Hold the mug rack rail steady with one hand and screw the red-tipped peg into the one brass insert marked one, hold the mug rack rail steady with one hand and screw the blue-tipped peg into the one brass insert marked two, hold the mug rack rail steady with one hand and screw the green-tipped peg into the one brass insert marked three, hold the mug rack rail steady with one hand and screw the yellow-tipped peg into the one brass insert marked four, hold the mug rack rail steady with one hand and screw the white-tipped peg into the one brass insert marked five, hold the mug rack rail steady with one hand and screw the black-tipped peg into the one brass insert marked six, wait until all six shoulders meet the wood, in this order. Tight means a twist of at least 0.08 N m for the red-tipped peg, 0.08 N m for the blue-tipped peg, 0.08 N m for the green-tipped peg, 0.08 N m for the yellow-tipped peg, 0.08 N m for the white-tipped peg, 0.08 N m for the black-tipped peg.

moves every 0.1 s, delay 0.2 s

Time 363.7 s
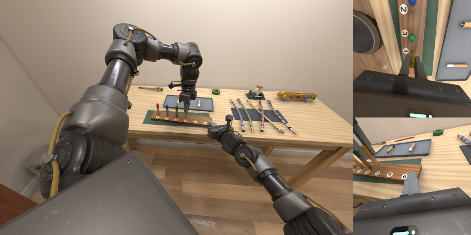C541 R544627384482533593598500519000e573597259 L512616397500600500551500586013e460529371

L500500501500554500500e500500500
L500500501500555500500
L500500501499554500500
L500500501499554500500e500501500
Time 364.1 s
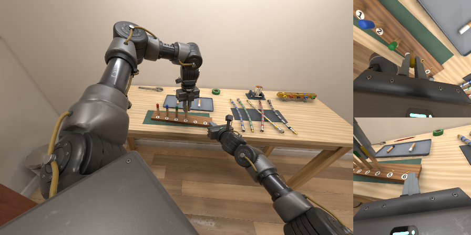C541 R544627384482533593598500519000e573597259 L512616397500600500597500523013e460527371

L500500501499554500500
L500500501499554500500e500500500
L500500500500555500500
L500500500500554500500e499500500
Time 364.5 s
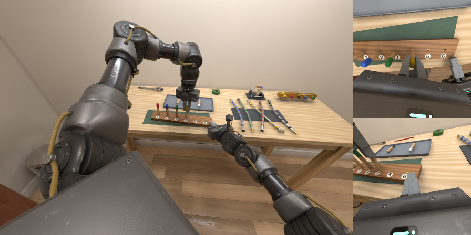C541 R544627384482533593598500519000e573597259 L512616397500600500584500446013e460527371

L500500501499554500500e499504501
L500500501499554500500
L500500501500555500500
L500500501500555500500e500500500
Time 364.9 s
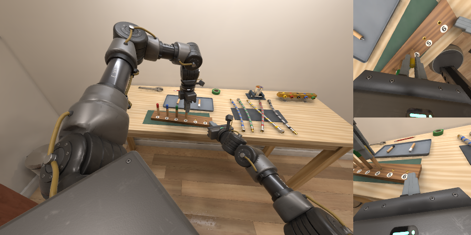C541 R544627384482533593598500519000e573597259 L512616397500600500520500402013e460528371

L500500501499554500500
L500500501499554500500
L500500500500554500500e500500500
L500500500500551500500
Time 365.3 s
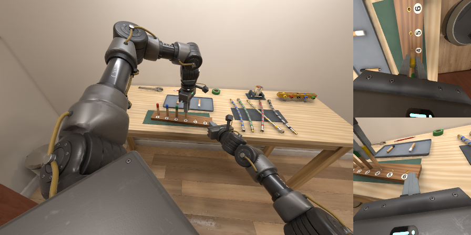C541 R544627384482533593598500519000e573597259 L512616397500600500444500417013e460527371

L500500501499532500500
hold
hold
hold
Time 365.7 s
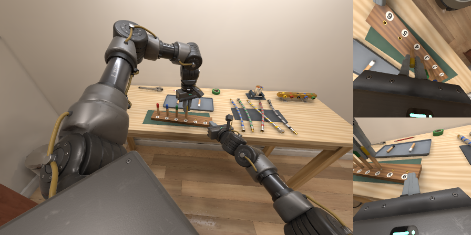C541 R544627384482533593598500519000e573597259 L512616397500600500407500462013e460527371

hold
L500500500500500500515
L500500500500496500510
L500501501499476500500
L501501501499455500500
L500501501500446501500
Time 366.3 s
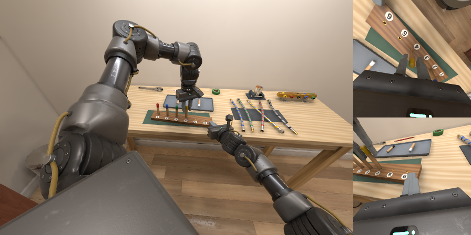C541 R544627384482533593598500519000e573597259 L512616397500600500408500460028e460527371

L500501500500444501500
L500501500500444500500e499506502
L501501501500444500500
L501501501500443500500
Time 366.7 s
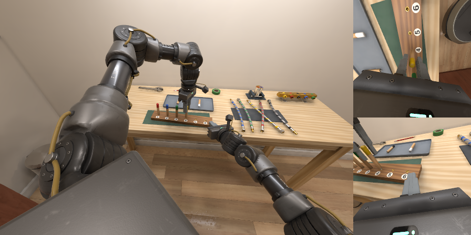C541 R544627384482533593598500519000e573597259 L512616397499600500458499409023e459530372

L500501501500444500500e499504501
L500501501500444500500e500499500
L500501500500444501500
L501501500500444501500e501497499
